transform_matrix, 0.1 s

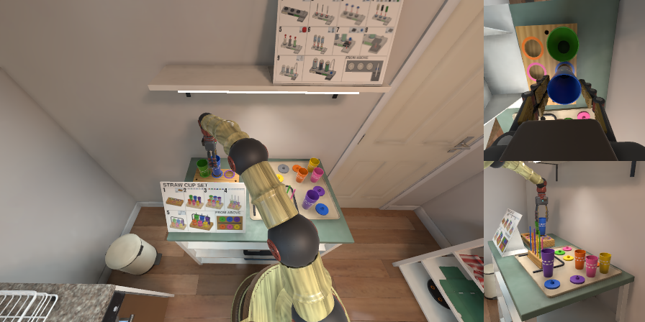R 716 365 190, -1 0 -100, 100 -4 -1, 64. Base. Camera 59 197 919, 67 0 -75, 1 -100 0
matrix: 0.037 0.999 -0.006 0.716 0.999 -0.037 -0.004 0.365 -0.005 -0.006 -1.000 0.190; gripper: 0.064
base: 0.000 0.000 0.000

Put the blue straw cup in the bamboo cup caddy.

matrix: 0.037 0.999 -0.006 0.717 0.999 -0.037 -0.004 0.365 -0.005 -0.006 -1.000 0.175; gripper: 0.057
